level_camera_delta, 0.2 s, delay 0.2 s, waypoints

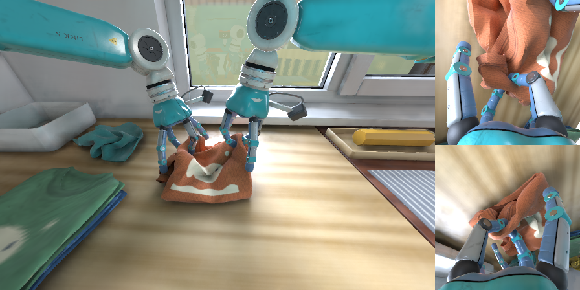R 42 198 285, -19 98 -5, -96 -20 -22, 0, tips 0 -8 122, 76 0 122, 0 5 118, -76 0 122. L -74 231 304, 29 94 -19, 80 -34 -50, 5, tips 0 11 121, 77 0 122, 0 -7 119, -76 0 122. Base. Head 0 35. Camera 267, 0 58 82, 100 0 0

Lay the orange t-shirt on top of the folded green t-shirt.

R492508520501500500500t500518487i500500500m500480485r499500500 L494510522502500500495t500483489i500500500m500519486r500500500 B500500500 E500501
